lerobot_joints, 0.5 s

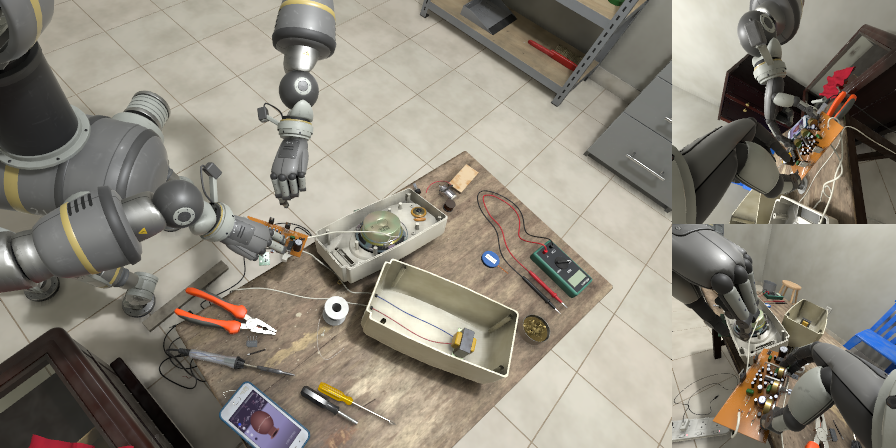R joints 24 44 -19 124 15 -54 61, 567 -201 135, 8 34 -94, 98 -21 1, 59, tips 12 5 105, 21 77 105, 5 75 106, -8 36 48, -18 34 43. L joints 116 18 -122 96 -4 -1 59, 602 -123 168, 23 -33 -91, 17 94 -30, 10, tips 13 -22 105, 13 -52 105, 6 -37 62, -9 -34 55, -18 -33 50. Torso joints 100. Camera 669 -588 853, 4 53 -85, 98 13 12
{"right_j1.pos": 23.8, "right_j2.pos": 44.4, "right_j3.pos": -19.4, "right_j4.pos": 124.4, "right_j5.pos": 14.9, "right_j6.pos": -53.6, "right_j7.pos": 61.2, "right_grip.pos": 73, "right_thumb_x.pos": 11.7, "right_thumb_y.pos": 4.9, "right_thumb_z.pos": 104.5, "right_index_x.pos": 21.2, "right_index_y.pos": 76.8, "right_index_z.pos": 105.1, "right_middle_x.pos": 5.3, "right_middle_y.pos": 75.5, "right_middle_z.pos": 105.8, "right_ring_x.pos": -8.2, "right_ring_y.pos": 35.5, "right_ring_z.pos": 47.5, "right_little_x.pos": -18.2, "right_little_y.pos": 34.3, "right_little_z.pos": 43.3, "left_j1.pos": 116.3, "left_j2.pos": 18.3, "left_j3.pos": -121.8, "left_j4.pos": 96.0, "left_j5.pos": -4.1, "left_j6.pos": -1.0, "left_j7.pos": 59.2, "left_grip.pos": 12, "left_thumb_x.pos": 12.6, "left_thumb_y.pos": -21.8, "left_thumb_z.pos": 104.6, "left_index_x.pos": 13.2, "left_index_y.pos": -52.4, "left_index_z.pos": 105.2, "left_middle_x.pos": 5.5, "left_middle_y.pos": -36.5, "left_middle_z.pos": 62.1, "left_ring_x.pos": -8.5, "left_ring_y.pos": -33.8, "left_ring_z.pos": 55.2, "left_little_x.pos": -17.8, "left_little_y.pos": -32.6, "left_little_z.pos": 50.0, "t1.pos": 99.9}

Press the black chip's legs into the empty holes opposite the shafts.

{"right_j1.pos": 23.8, "right_j2.pos": 44.4, "right_j3.pos": -19.4, "right_j4.pos": 124.5, "right_j5.pos": 14.9, "right_j6.pos": -53.6, "right_j7.pos": 61.3, "right_grip.pos": 54, "right_thumb_x.pos": 15.1, "right_thumb_y.pos": 38.1, "right_thumb_z.pos": 98.4, "right_index_x.pos": 19.3, "right_index_y.pos": 59.8, "right_index_z.pos": 104.5, "right_middle_x.pos": 5.2, "right_middle_y.pos": 58.8, "right_middle_z.pos": 102.7, "right_ring_x.pos": -8.2, "right_ring_y.pos": 35.2, "right_ring_z.pos": 47.7, "right_little_x.pos": -18.0, "right_little_y.pos": 34.4, "right_little_z.pos": 43.5, "left_j1.pos": 114.0, "left_j2.pos": 15.0, "left_j3.pos": -121.1, "left_j4.pos": 91.2, "left_j5.pos": -4.0, "left_j6.pos": -0.3, "left_j7.pos": 59.0, "left_grip.pos": 9, "left_thumb_x.pos": 12.7, "left_thumb_y.pos": -24.4, "left_thumb_z.pos": 104.6, "left_index_x.pos": 12.1, "left_index_y.pos": -52.9, "left_index_z.pos": 105.4, "left_middle_x.pos": 4.9, "left_middle_y.pos": -36.5, "left_middle_z.pos": 62.4, "left_ring_x.pos": -7.8, "left_ring_y.pos": -33.8, "left_ring_z.pos": 55.4, "left_little_x.pos": -17.7, "left_little_y.pos": -33.1, "left_little_z.pos": 50.4, "t1.pos": 99.9}
